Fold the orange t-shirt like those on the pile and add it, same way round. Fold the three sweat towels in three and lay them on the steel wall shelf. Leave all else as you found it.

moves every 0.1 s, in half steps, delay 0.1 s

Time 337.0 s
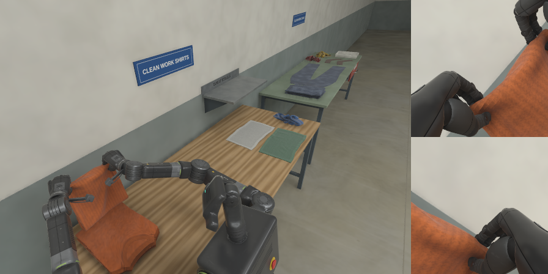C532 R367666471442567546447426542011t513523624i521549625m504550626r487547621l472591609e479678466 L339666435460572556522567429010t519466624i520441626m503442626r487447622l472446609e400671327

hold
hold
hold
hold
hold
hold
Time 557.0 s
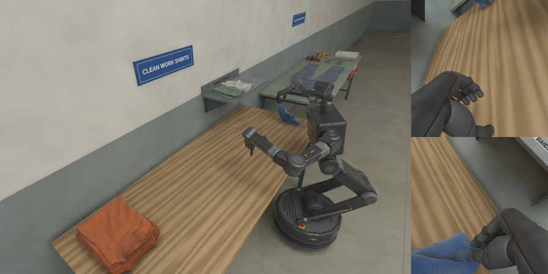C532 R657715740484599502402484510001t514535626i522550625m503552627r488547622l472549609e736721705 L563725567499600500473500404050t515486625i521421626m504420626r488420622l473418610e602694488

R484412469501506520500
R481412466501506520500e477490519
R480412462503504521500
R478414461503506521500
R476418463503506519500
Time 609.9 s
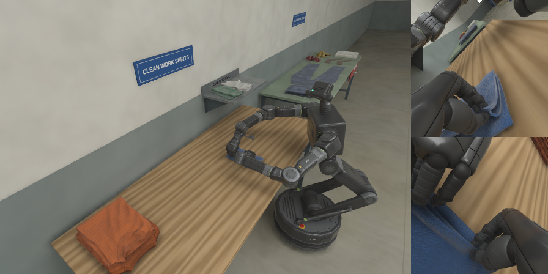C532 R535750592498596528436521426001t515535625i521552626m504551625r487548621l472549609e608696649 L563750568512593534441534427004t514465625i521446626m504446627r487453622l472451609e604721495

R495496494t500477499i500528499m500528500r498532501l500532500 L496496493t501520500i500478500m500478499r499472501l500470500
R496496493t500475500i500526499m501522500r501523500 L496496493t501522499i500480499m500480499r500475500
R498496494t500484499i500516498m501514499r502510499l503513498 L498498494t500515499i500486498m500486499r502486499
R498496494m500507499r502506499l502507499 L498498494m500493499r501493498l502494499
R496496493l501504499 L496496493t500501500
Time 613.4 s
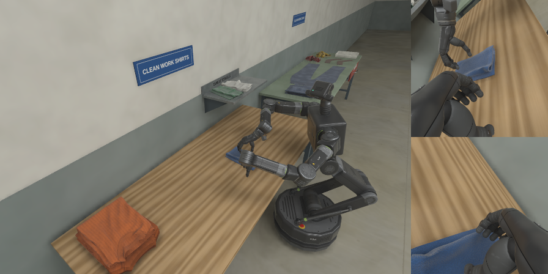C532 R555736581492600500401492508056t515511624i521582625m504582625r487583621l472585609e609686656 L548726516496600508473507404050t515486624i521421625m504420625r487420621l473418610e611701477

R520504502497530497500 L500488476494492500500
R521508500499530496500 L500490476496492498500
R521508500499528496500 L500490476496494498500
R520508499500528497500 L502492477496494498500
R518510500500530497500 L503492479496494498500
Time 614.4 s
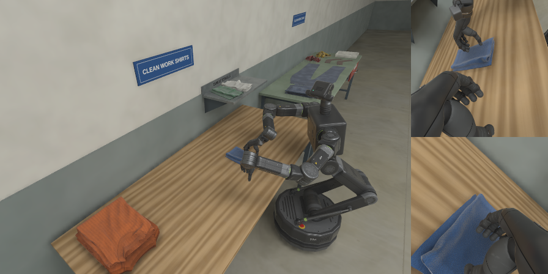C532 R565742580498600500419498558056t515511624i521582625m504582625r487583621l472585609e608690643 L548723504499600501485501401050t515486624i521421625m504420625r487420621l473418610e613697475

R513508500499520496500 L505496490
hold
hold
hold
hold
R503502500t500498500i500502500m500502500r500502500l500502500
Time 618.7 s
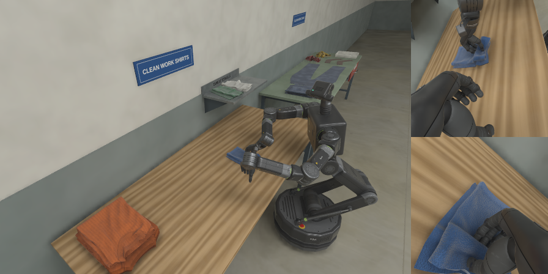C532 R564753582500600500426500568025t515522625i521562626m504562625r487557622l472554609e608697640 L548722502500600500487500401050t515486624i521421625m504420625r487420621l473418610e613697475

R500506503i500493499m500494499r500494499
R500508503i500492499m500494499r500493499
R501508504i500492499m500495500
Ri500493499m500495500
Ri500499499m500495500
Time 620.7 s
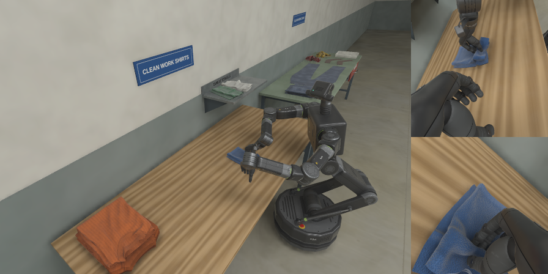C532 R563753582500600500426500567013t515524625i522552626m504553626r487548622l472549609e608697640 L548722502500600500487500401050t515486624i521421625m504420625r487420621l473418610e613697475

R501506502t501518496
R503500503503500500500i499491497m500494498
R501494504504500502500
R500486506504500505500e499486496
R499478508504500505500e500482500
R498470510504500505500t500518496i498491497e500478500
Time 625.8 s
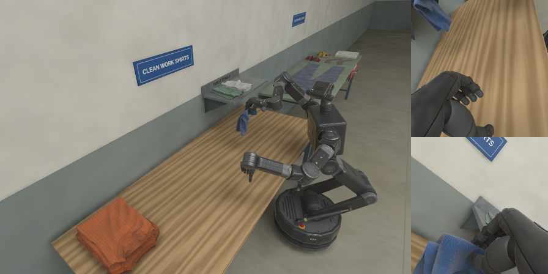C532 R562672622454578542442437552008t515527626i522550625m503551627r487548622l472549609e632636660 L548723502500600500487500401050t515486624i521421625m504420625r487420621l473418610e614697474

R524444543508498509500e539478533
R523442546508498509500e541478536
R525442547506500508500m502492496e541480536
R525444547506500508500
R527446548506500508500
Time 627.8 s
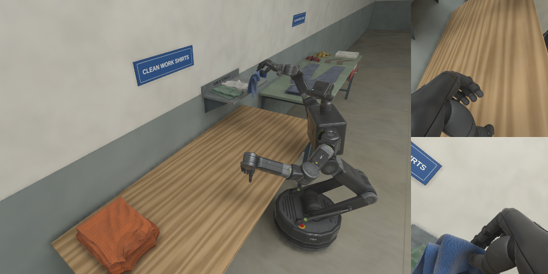C532 R589620672436558551455418536008t515528625i522550625m504552628r487548622l472549609e669639703 L548723502500600500487500401050t515486624i521421625m504420625r487420621l473418610e613697475

R533470564504498505500e512546539
R533472566504498505500e518546537
R530476569505500506500e524544535
R527478569504500505500e518542530
R524480569502500506500
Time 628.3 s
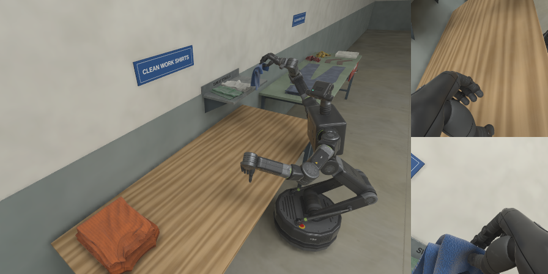C532 R596613687434554552458416533008t515528625i522550625m504552628r487548622l472549609e674651712 L548723502500600500487500401050t515486624i521421625m504420625r487420621l473418610e613697475

R523480570502500506500
R520482570
R519484563503498503500
R512490539
R507496515501500502500
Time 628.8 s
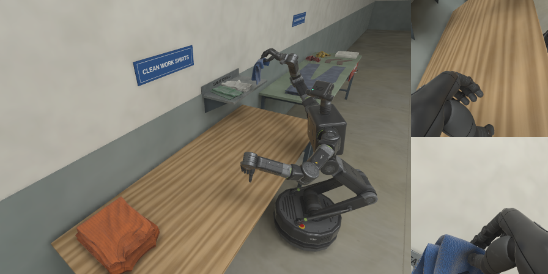C532 R602608706432550553460413531008t515528625i522550625m504552628r487548622l472549609e680660718 L548722502500600500487500401050t515486624i521421625m504420625r487420621l473418610e613697475

hold
hold
hold
R503498500
hold
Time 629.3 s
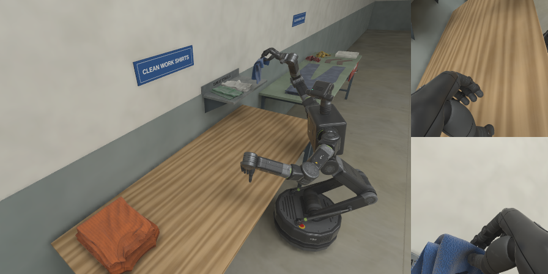C532 R602607708431550553461413531008t515528625i522550625m504552628r487548622l472549609e680661718 L548723502500600500487500401050t515486624i521421625m504420625r487420621l473418610e613697475

R504498499
hold
hold
hold
R508492530501500502500
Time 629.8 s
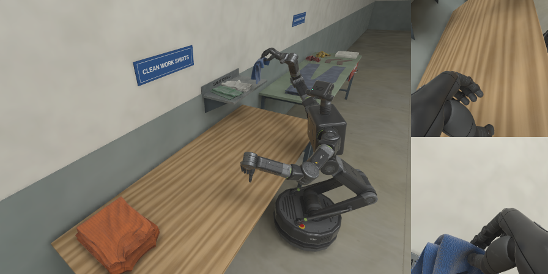C532 R602608708431550553461413531008t515528625i522550625m504552628r487548622l472549609e680661718 L548722502500600500487500401050t515486624i521421625m504420625r487420621l473418610e613697475

R512488561503500503500
R515486576503498503500
R512488576503498503500
R510488576504500505500
R507490576502500506500
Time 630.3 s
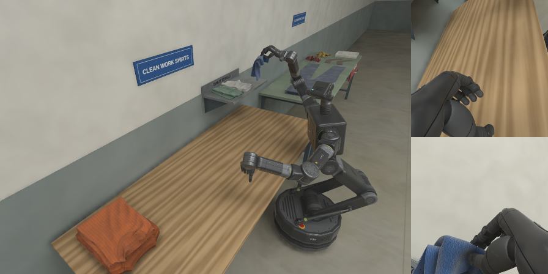C532 R604605722430548553462412529008t515528625i522550625m504552628r487548622l472549609e684666721 L548722502500600500487500401050t515486624i521421625m504420625r487420621l473418610e613697475

R504494573502500506500
R500496571
R494498570503500503500
R490500572504500505500
R484502571504500505500
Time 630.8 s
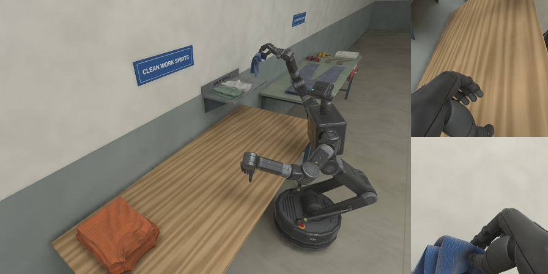C532 R604604741429545554464411528008t515528625i522550625m504552628r487548622l472549609e686671722 L548722502500600500487500401050t515486624i521421625m504420625r487420621l473418610e613697475

R480500572504500505500e503502500
R475500569
R472502563503500503500
R467504554504500505500
R465506545
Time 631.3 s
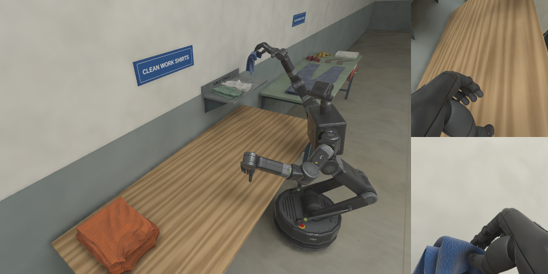C532 R598605760428542555466409526008t515528625i522550625m504552628r487548622l472549609e685671722 L548722502500600500487500401050t515486624i521421625m504420625r487420621l473418610e613697475

R466510537504500505500
R469512532
R472516526503500503500
R476516521501500504500
R480516517
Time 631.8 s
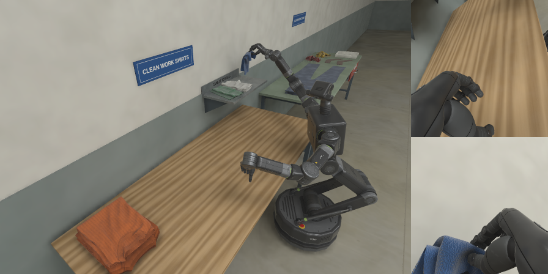C532 R589608770427539556469408523008t515528625i522550625m504552628r487548622l472549609e681671722 L548722502500600500487500401050t515486624i521421625m504420625r487420621l473418610e613697475

R485512513503502503500
R489506509
R495502504501500502500
hold
R503498500
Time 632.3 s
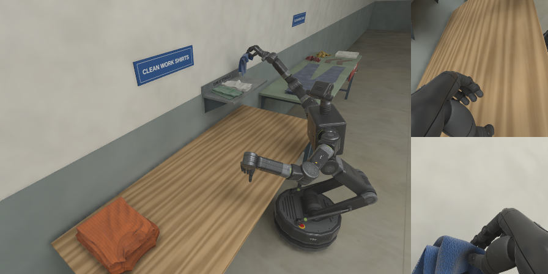C532 R584612773426537556470407523008t515528625i522550625m504552628r487548622l472549609e679672722 L548722502500600500487500401050t515486624i521421625m504420625r487420621l473418610e613697475

hold
hold
hold
hold
R503496497
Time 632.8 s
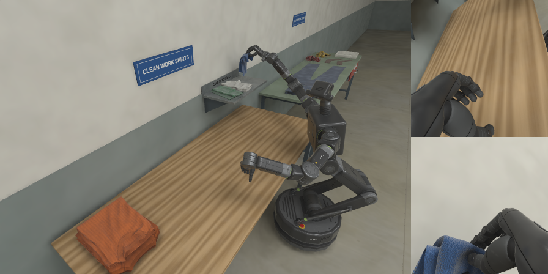C532 R584612773426537556471407523008t515528625i522550625m504552628r487548622l472549609e679672722 L548722502500600500487500401050t515486624i521421625m504420625r487420621l473418610e613697475

hold
R505494496
R503496497
hold
R502498499
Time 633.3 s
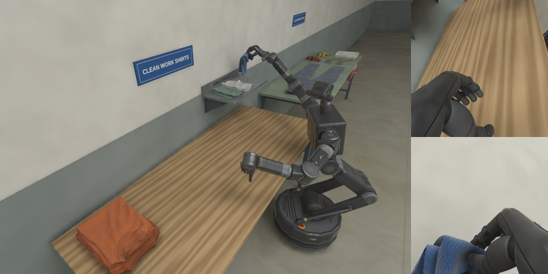C532 R584612773426537556471407523008t515528625i522550625m504552628r487548622l472549609e679672722 L548722502500600500487500401050t515486624i521421625m504420625r487420621l473418610e613697475

hold
hold
hold
hold
hold
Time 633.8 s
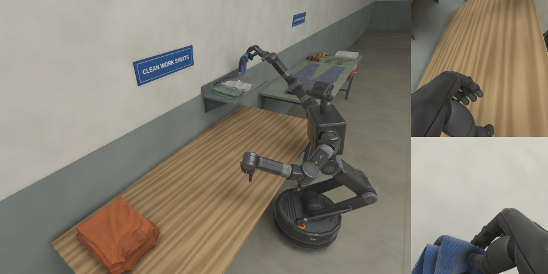C532 R584612773426537556471407523008t515528625i522550625m504552628r487548622l472549609e679672722 L548722502500600500487500401050t515486624i521421625m504420625r487420621l473418610e613697475

hold
hold
hold
hold
hold
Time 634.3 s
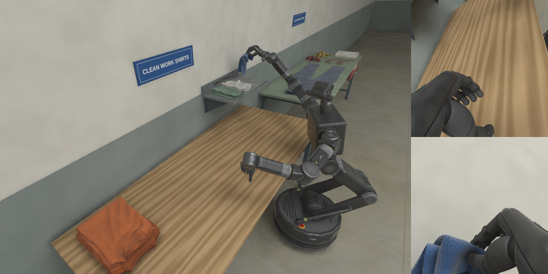C532 R584612773426537556470407523008t515528625i522550625m504552628r487548622l472549609e679672722 L548722502500600500487500401050t515486624i521421625m504420625r487420621l473418610e613697475

hold
hold
hold
hold
hold
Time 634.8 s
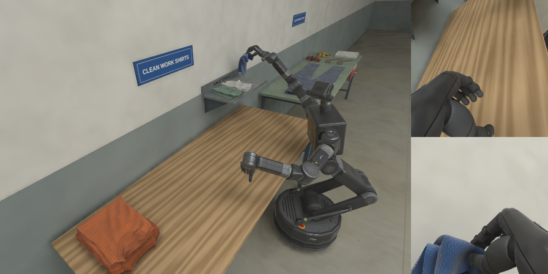C532 R584612773426537556471407523008t515528625i522550625m504552628r487548622l472549609e679672722 L548722502500600500487500401050t515486624i521421625m504420625r487420621l473418610e613697475

hold
hold
hold
hold
hold
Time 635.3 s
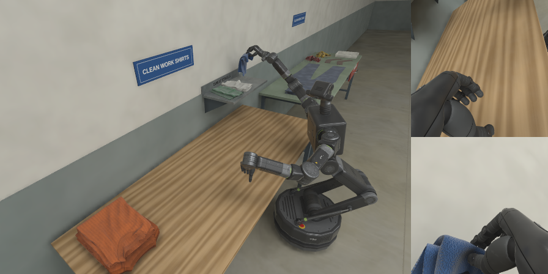C532 R584612773426537556471407523008t515528625i522550625m504552628r487548622l472549609e679672722 L548722502500600500487500401050t515486624i521421625m504420625r487420621l473418610e613697475

hold
hold
hold
hold
hold
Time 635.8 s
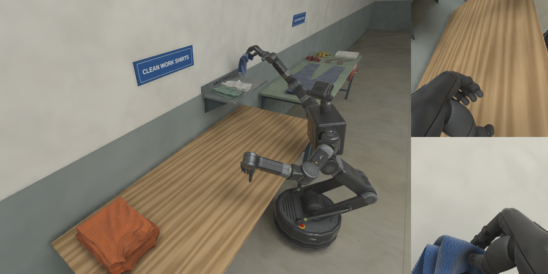C532 R584612773426537556471407523008t515528625i522550625m504552628r487548622l472549609e679672722 L548722502500600500487500401050t515486624i521421625m504420625r487420621l473418610e613697475

hold
hold
hold
hold
hold
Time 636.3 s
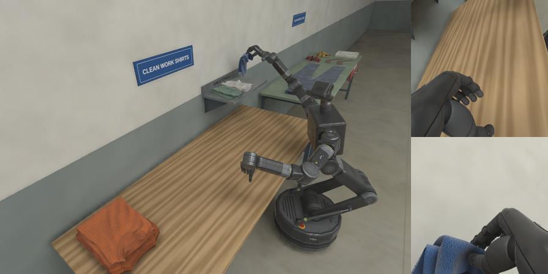C532 R584612773426537556471407523008t515528625i522550625m504552628r487548622l472549609e679672722 L548722502500600500487500401050t515486624i521421625m504420625r487420621l473418610e613697475

hold
hold
hold
hold
hold
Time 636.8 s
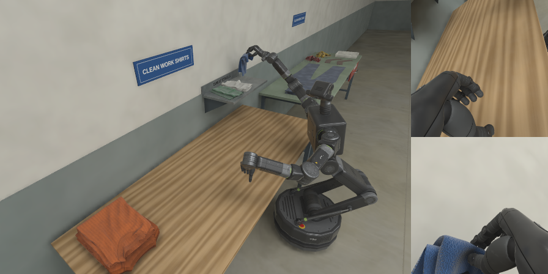C532 R584612773426537556471407523008t515528625i522550625m504552628r487548622l472549609e679672722 L548722502500600500487500401050t515486624i521421625m504420625r487420621l473418610e613697475

hold
hold
hold
hold
hold
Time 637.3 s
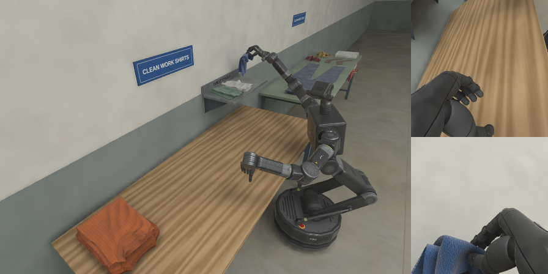C532 R584612773426537556471407523008t515528625i522550625m504552628r487548622l472549609e679672722 L548722502500600500487500401050t515486624i521421625m504420625r487420621l473418610e613697475

hold
hold
hold
hold
hold
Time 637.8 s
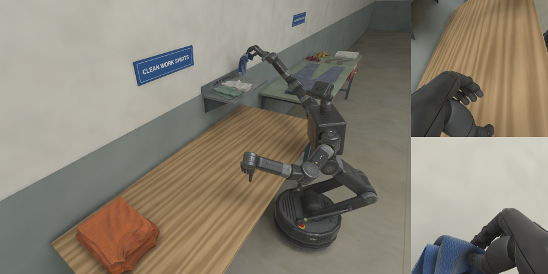C532 R584612773426537556471407523008t515528625i522550625m504552628r487548622l472549609e679672722 L548722502500600500487500401050t515486624i521421625m504420625r487420621l473418610e613697475

hold
hold
R502502499
R503508500
R503512503500500500500
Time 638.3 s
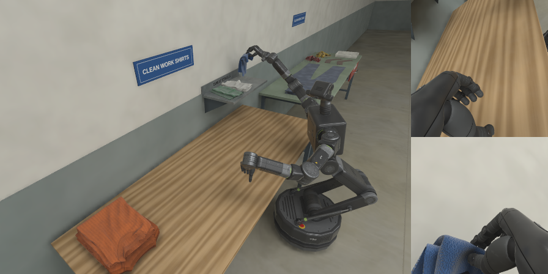C532 R584612773426537556470407523008t515528625i522550625m504552628r487548622l472549609e679672722 L548722502500600500487500401050t515486624i521421625m504420625r487420621l473418610e613697475

R503514503
R501520502499500498500
R503526500
R509530498496500495500
R516530494494500492500
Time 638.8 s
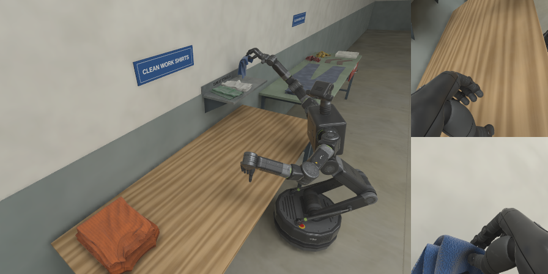C532 R584617774427539556469408524008t515528625i522550625m504552628r487548622l472549609e681675723 L548722502500600500487500401050t515486624i521421625m504420625r487420621l473418610e613697475

R521524487492500488500
R522520486492500488500
R523516483491500489500
R523516483491500489500
R521512485492500488500
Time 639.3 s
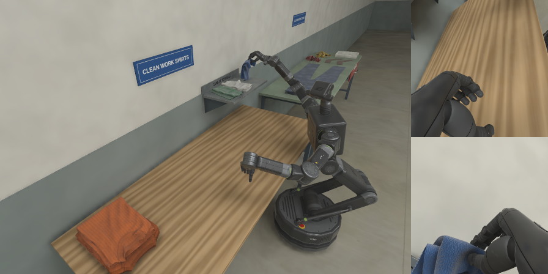C532 R589625771431550553461413531008t515527626i522549625m504551628r487548622l472549609e686678724 L548722502500600500487500401050t515486624i521421625m504420625r487420621l473418610e613697475

R521510485492500488500
R521510485490500488500i498492497
R521510485490500488500
R521508485492498488500
R521510485492498488500
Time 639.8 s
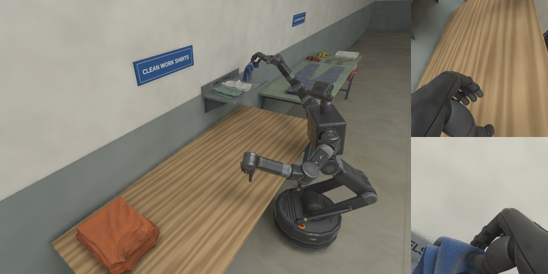C532 R594629768436560549453420537008t515527626i522549625m504551627r487548622l472549609e688678724 L548722502500600500487500401050t515486624i521421625m504420625r487420621l473418610e613697475

R523510483491500487500
R523510483490500488500
R521510485491500489500e507492499
R521510485491500489500
R523510483492500488500
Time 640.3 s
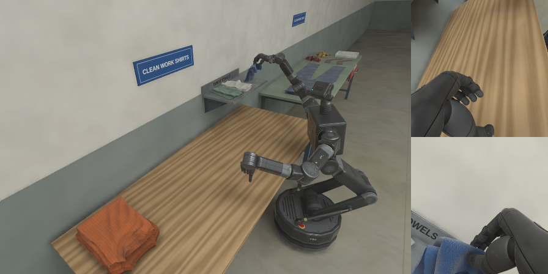C532 R599633763443571543444429543008t515526626i521549625m504550627r487547621l472549609e689677724 L548722502500600500487500401050t515486624i521421625m504420625r487420621l473418610e613697475

R523510483491500487500
R521510485491500487500
R521508485491500489500
R521510485491500489500
R524512485490500488500
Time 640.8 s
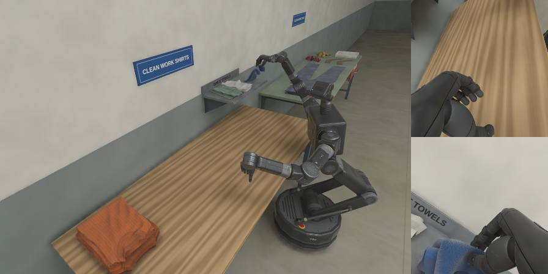C532 R605637759451579537437439548008t515526626i521549625m504550627r487547621l472549609e690676724 L548722502500600500487500401050t515486624i521421625m504420625r487420621l473418610e613697475

R524512482491500487500
R524512482491500487500
R524510482492500488500
R524510482491500489500
R527510482490500488500
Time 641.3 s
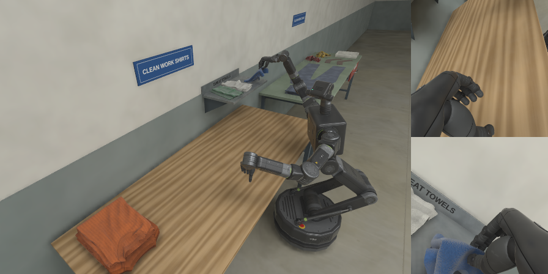C532 R611641755460586531431450552008t515526626i521549625m504550627r487547621l472549609e690676724 L548722502500600500487500401050t515486624i521421625m504420625r487420621l473418610e613697475

R527512482490500488500
R524512482491500487500
R524514482491500487500
R523516483492500488500
R521518485491500489500
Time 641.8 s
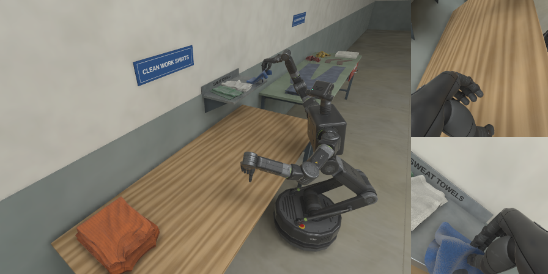C532 R616644750469592524427461556008t515526626i521548625m504550627r487547621l472549609e691675724 L548722502500600500487500401050t515486624i521421625m504420625r487420621l473418610e613697475

R520522486490500488500
R518524487490500488500
R515528490491500487500
R513528491492500488500
R510528494492500488500
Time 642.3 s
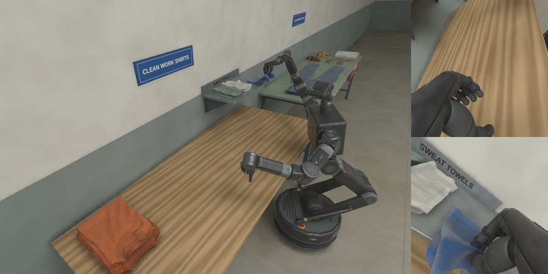C532 R621652746480597516423475559007t515526626i521548625m504550626r487547621l472549609e692677724 L548722502500600500487500401050t515486624i521421625m504420625r487420621l473418610e613697475

R509526495492500491500
R505524496494500492500
R503520497495500494500
R502514499496500495500
R502508499
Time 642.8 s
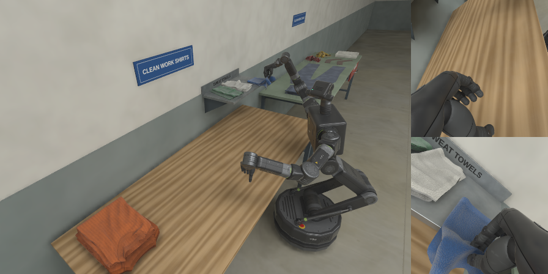C532 R623658745486598511422483560007t516526626i521548625m504550626r487547621l472549609e693679724 L548722502500600500487500401050t515486624i521421625m504420625r487420621l473418610e613697475

R502504499499500498500
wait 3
Rr500502500
hold
Rr500503500
Rr500504502
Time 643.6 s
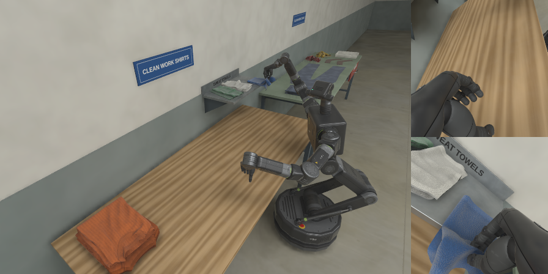C532 R623660745488599509422484560007t516526626i521548625m504550626r487548621l472549609e693679724 L548722502500600500487500401050t515486624i521421625m504420625r487420621l473418610e613697475

Rr500505502
Rr500505502
hold
Rr500504501
hold
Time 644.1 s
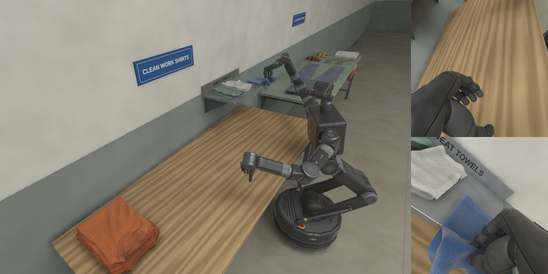C532 R623660745488599509422484560007t516526626i521548625m504550626r487555624l472549609e693679724 L548722502500600500487500401050t515486624i521421625m504420625r487420621l473418610e613697475

Rr501504501
Rr501504501
hold
Rr501503500
Rr501503500
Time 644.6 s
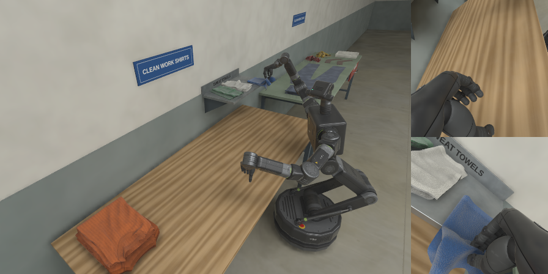C532 R623660745488599509422484560007t516526626i521548625m504550626r488560625l472549609e693679724 L548722502500600500487500401050t515486624i521421625m504420625r487420621l473418610e613697475

Rr501503500
R504500499r500504501
R504500499499500498500r500504501
Rr500504500
R502500499r500503500
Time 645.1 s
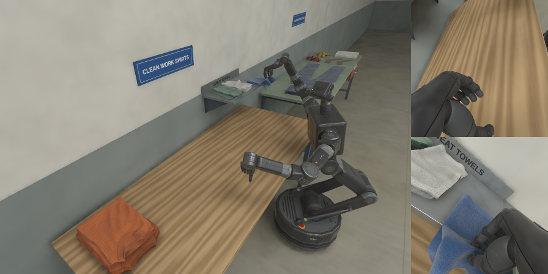C532 R623660745488599509421485560007t516526626i521548625m504550626r489566626l472549609e693679724 L548722502500600500487500401050t515486624i521421625m504420625r487420621l473418610e613697475

R502500499499500498500r500503500
Rr500504500
R503498497r500504500
R503500497r500504500
R503500497499500498500r500505500
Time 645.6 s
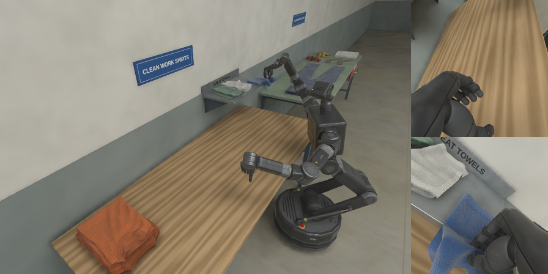C532 R623661745489599508421486560007t516526626i521548625m504550626r489571625l472549609e693679724 L548722502500600500487500401050t515486624i521421625m504420625r487420621l473418610e613697475

R502500499r500505500
R502500499499500498500r500505500
Rr500505500
R503500500499500498500r499505500
Rr499505500
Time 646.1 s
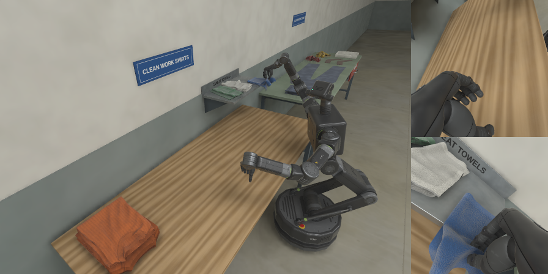C532 R623661745490599508421487560007t516526626i521548625m504550626r489579625l472549609e693679724 L548722502500600500487500401050t515486624i521421625m504420625r487420621l473418610e613697475

R503500497r500504500
R503500497499500498500r500504500
Rr500504500
Rr500504500
R502500499499500498500r500503499
